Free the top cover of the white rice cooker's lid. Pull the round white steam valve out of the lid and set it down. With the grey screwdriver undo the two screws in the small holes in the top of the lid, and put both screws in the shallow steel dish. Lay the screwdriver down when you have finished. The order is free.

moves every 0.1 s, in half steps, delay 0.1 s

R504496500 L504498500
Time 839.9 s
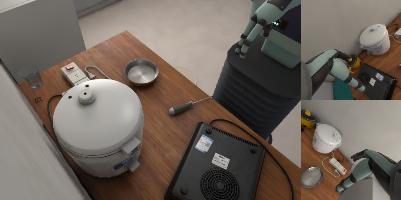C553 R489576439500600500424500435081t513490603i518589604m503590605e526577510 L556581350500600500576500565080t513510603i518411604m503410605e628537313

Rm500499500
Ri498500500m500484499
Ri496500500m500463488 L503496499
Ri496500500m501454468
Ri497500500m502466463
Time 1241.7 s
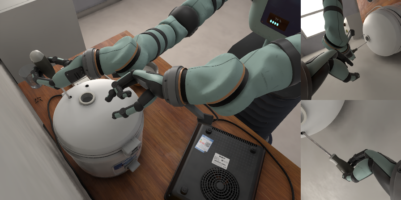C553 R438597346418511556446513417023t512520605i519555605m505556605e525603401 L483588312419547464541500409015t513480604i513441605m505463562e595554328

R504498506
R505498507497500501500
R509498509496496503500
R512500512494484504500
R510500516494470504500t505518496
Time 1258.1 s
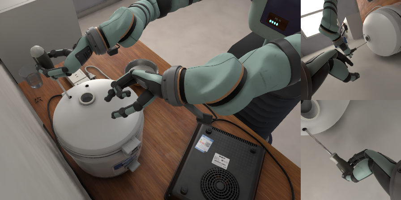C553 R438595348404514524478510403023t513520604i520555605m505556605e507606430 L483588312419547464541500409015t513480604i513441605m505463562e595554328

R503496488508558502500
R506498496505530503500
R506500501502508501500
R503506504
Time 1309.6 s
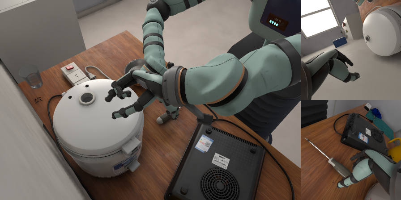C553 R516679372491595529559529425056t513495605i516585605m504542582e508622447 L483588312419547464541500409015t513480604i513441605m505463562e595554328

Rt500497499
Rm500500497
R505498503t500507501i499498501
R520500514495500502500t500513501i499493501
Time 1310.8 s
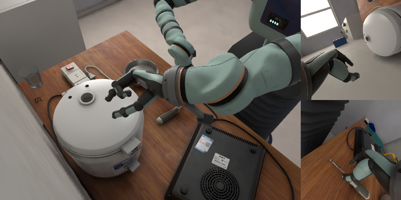C553 R540682390489599502559509420020t513518605i513564605m505537563e517631477 L483588312419547464541500409015t513480604i513441605m505463562e595554328

R545504535487500500500
R526502519t500508498i501491498m500500498
R509500504498500499500t500501500i500498500m500500499
R503498499m500500501
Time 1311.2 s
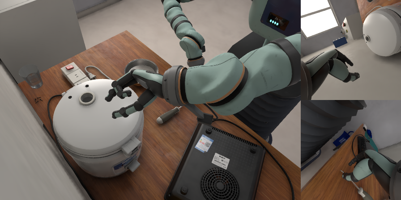C553 R550683398488599492559500419014t513521604i513558605m505537562e523634489 L483588312419547464541500409015t513480604i513441605m505463562e595554328

Rm500500501
hold
hold
R501504498t500504500i500497500
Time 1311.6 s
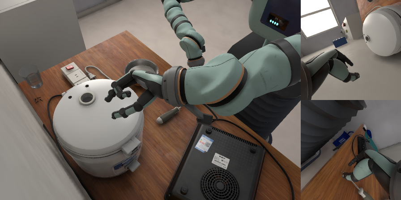C553 R550683398489599492559500419015t513520605i513559605m505536562e523634489 L483588312419547464541500409015t513480604i513441605m505463562e595554328

R500512496t500504499i500497499
R500522496t500509498i500492498m500500498
R500526496t500501500i500499500m500501500
R499522497t500505499i500495499m500500499
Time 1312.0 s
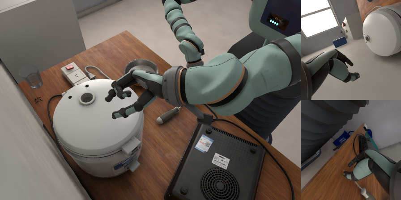C553 R550687397489599492559500419006t513526604i513553604m505537561e524635489 L483588312419547464541500409015t513480604i513441605m505463562e595554328

R500516500t501509497i502491497m500500498
Rt500499500i500501500m500500501
Rt500503500i500498500m500500501
R503498499t499493502i498506502m500500502
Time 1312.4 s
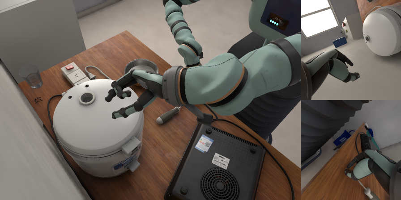C553 R549690397489599492559500419001t513530603i514550604m505537561e526637488 L483588312419547464541500409015t513480604i513441605m505463562e595554328

R503498499
hold
hold
Rt500505500i500497500
Rt500505500
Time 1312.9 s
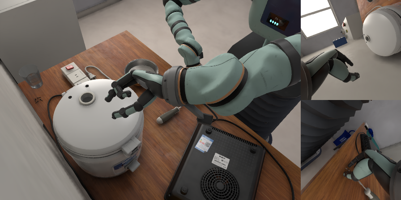C553 R549691397489599492559500419008t512525604i513554605m505537562e526637488 L483588312419547464541500409015t513480604i513441605m505463562e595554328

Ri500496500
Rt500504500i500496500
Ri500496500
Rt500504500i500496500
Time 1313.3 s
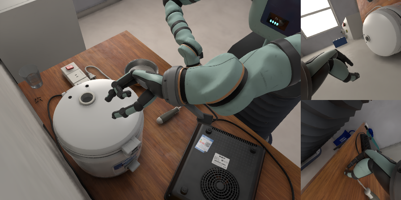C553 R549691397489599492559500419001t513530604i513550605m505537562e526637488 L483588312419547464541500409015t513480604i513441605m505463562e595554328

Rt500504500i500496500
Rt500504500i501496500
Rt500504500i501495500
Rt501503499i501496499m500500499
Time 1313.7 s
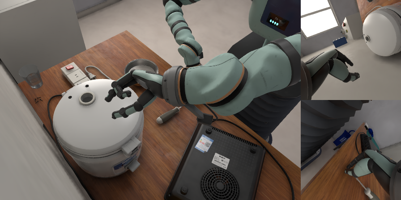C553 R549691397489599492559500419000t513533605i514546606m505537562e526637488 L483588312419547464541500409015t513480604i513441605m505463562e595554328

Rt501507497i501492497m500500497
hold
Rt501509497i501491497m500500497
Rm500500497
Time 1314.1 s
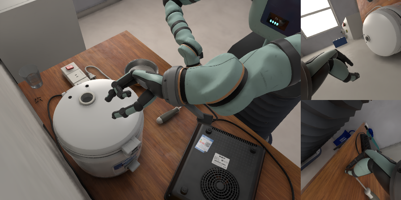C553 R549691397489599492559500419000t513534604i514545605m505537560e526637488 L483588312419547464541500409015t513480604i513441605m505463562e595554328

hold
Rm500500497
hold
hold
Rm500500498
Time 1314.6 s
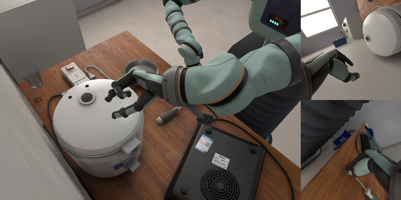C553 R549691397489599492559500419000t513534604i514545606m505537555e526637488 L483588312419547464541500409015t513480604i513441605m505463562e595554328

hold
hold
Rm500501498
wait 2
R505496503
R509496504
R513494506
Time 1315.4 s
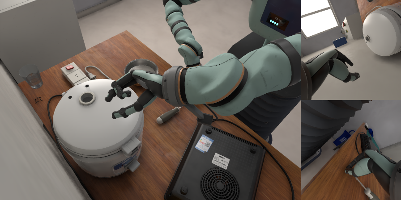C553 R550690397489599492559500419000t513534604i514545606m505538552e526637488 L483588312419547464541500409015t513480604i513441605m505463562e595554328

R514490509
R515484510
R517480511
R515476510
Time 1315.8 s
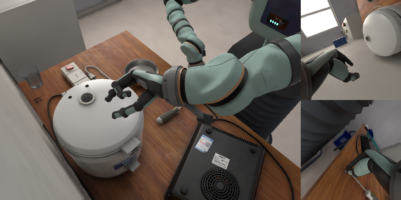C553 R552689399489599492559500419000t513534604i514545606m505538552e526637490 L483588312419547464541500409015t513480604i513441605m505463562e595554328

R513472506
R509478504
hold
R503496499
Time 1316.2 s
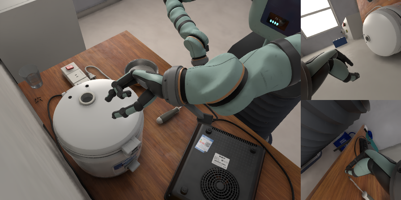C553 R555684400489599492559500419000t513534604i514545606m505538552e526635491 L483588312419547464541500409015t513480604i513441605m505463562e595554328

hold
hold
R488488506
R472480511e487474514
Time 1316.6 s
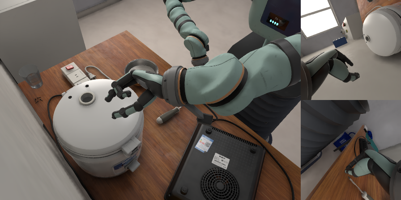C553 R555684400489599492559500419000t513534604i514545606m505538552e526635491 L483588312419547464541500409015t513480604i513441605m505463562e595554328

R462472515
R453470519
R445474522
R442480523
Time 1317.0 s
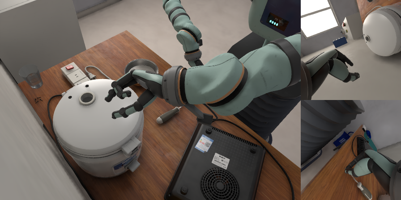C553 R546679404489599492559500419000t513534604i514545606m505538552e522626495 L483588312419547464541500409015t513480604i513441605m505463562e595554328

R442488523
R440494522
R440498522
R439498524
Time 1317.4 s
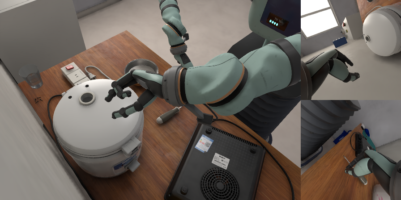C553 R532676409489599492559500419000t513534604i514545606m505538552e520614500 L483588312419547464541500409015t513480604i513441605m505463562e595554328

R441498525
R441498525
R439496524
R439496524
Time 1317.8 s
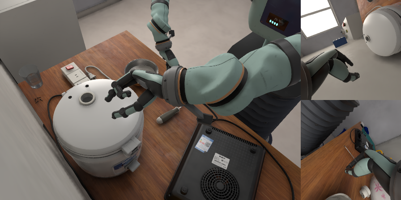C553 R518676414489599492559500419000t513534604i514545606m505538552e520608502 L483588312419547464541500409015t513480604i513441605m505463562e595554328

R440498522
R440498522
R442496523
R444500524
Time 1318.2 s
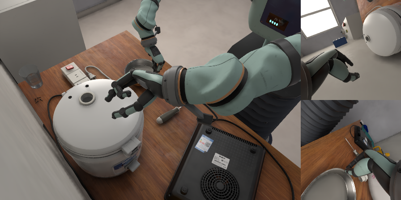C553 R504676419489599492559500419000t513534604i514545606m505538552e520607503 L483588312419547464541500409015t513480604i513441605m505463562e595554328

R456516518
R470534512
R486536506
R496530503
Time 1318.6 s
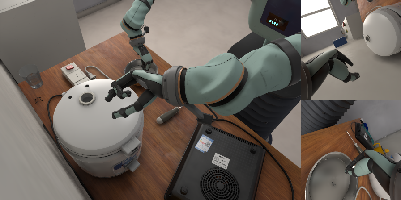C553 R493681423490599492559499419000t513534604i514545606m505538552e519611501 L483588312419547464541500409015t513480604i513441605m505463562e595554328

R502524501
R504518500
R504508500
hold
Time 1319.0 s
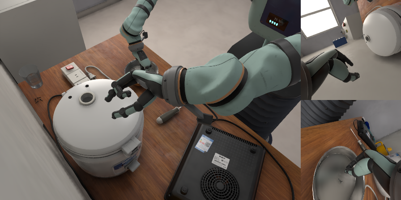C553 R493687424489599492559500419000t513534604i514545606m505538552e520616500 L483588312419547464541500409015t513480604i513441605m505463562e595554328

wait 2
Rt501504499i501496499
Rt500499500i500499500
Ri500501500
Rt500498500i500501500
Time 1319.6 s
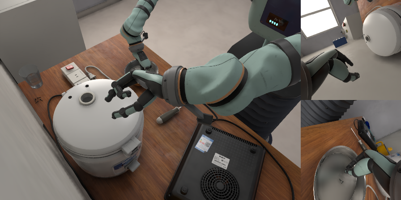C553 R493688424489599492559500419000t513534605i514546606m505538552e520616500 L483588312419547464541500409015t513480604i513441605m505463562e595554328

Rt500498500i500502500
Rt500498500i499505500
Rt500492499i498513499m500499504
Rt500488499i498520499m500498506
